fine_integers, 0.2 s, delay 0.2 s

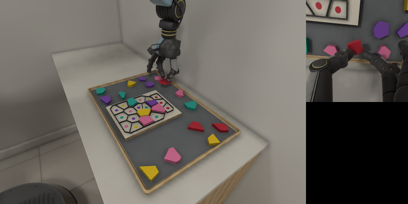R 870 115 81, 1 0 -100, -14 99 0, 17, tips 0 -20 176, 30 98 174, 0 20 178, -30 100 175. Camera 509 -448 444, 37 70 -62, 89 -45 2
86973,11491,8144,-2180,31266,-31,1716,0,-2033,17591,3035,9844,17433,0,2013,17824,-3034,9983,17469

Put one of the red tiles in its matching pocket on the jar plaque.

80534,6305,8381,3838,31157,20,223,0,-643,17009,3034,9537,17598,0,-184,16929,-3034,9923,17503
